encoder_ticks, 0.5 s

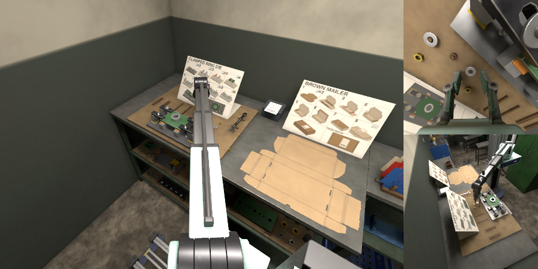R joints 54 90 174 171 0 -90 -8, 522 -651 54, 0 0 -100, 71 70 0, 40. Torso joints 658. Base. Camera 1 102 792, 41 -59 -70, -83 -56 0
2663,3067,174,171,2046,1028,1952,40,658,0,0,2048

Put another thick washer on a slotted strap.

2663,3052,174,172,2046,1042,1953,40,658,0,0,2048
